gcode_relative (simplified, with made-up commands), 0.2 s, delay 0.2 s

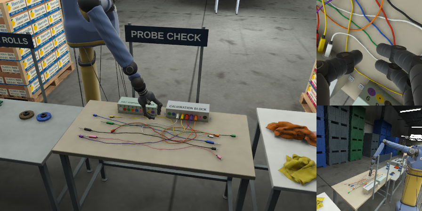R 348 -941 118, 40 -1 -92, -91 -9 -40, 21, tips 0 -23 176, 15 21 178, -15 21 178. Base. Camera 143 -2406 1123, 13 83 -54, 99 -15 0

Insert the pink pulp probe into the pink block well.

G91 G1 X-47.8 Y-2.6 Z-4.1 A-1.2 B2.8 C7.4 S21.3
